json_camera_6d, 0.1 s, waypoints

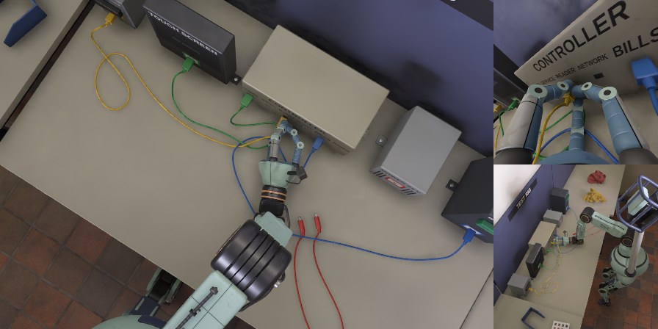R 95 -91 1152, 19 -97 14, 44 21 88, 2, tips 0 -12 146, 0 1 139, -10 10 146. Base. Camera 1184, 0 -11 -99
{"arm": {"position": [0.095, -0.091, 1.152], "rotation": [0.881, 0.102, -0.462, 0.436, 0.206, 0.876], "gripper": 0.002, "thumb": [0.000, -0.012, 0.146], "index": [0.000, 0.001, 0.139], "middle": [-0.010, 0.010, 0.146]}, "base": [0.000, 0.000, 0.000]}

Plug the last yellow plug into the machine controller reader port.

{"arm": {"position": [0.095, -0.092, 1.152], "rotation": [0.872, 0.106, -0.478, 0.451, 0.207, 0.868], "gripper": 0.010, "thumb": [0.000, 0.007, 0.135], "index": [-0.011, -0.006, 0.131], "middle": [0.014, -0.008, 0.128]}, "base": [0.000, 0.000, -0.001]}
